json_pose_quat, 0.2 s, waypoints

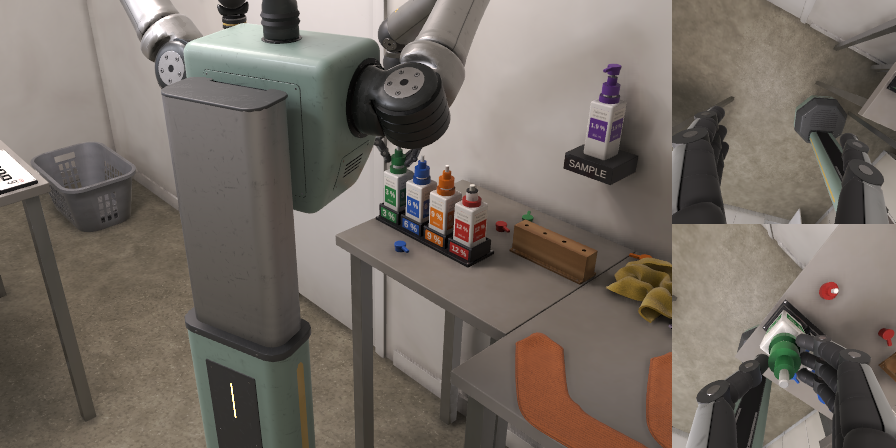R 505 10 1023, 0 0 -100, 43 -90 0, 33, tips 0 -25 145, 23 22 146, 0 25 147, -23 23 146. L 442 428 1157, 0 0 -100, 0 -100 0, 126, tips 0 76 145, 23 -74 147, 0 -74 147, -23 -74 147. Base. Camera -917 -717 1720, 74 47 -48, 53 -85 -3
{"right": {"position": [0.505, 0.010, 1.023], "rotation": [0.002, -0.975, -0.222, 0.000], "gripper": 0.033, "thumb": [0.000, -0.025, 0.145], "index": [0.023, 0.022, 0.146], "middle": [0.000, 0.025, 0.147], "ring": [-0.023, 0.023, 0.146]}, "left": {"position": [0.442, 0.428, 1.157], "rotation": [0.001, 1.000, 0.000, -0.001], "gripper": 0.126, "thumb": [0.000, 0.076, 0.145], "index": [0.023, -0.074, 0.147], "middle": [0.000, -0.074, 0.147], "ring": [-0.023, -0.074, 0.147]}, "base": [0.000, 0.000, 0.000]}

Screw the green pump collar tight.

{"right": {"position": [0.506, 0.011, 1.023], "rotation": [0.002, -0.994, -0.106, 0.001], "gripper": 0.016, "thumb": [0.000, -0.011, 0.140], "index": [0.023, 0.016, 0.145], "middle": [0.000, 0.016, 0.145], "ring": [-0.023, 0.018, 0.145]}, "left": {"rotation": [0.000, 1.000, 0.000, 0.000]}}
